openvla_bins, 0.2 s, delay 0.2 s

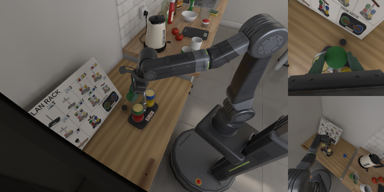R -60 -5 743, -35 62 70, -17 -78 61, 58. Camera 757, 2 -62 -78

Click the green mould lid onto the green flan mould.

138 138 127 127 125 125 112
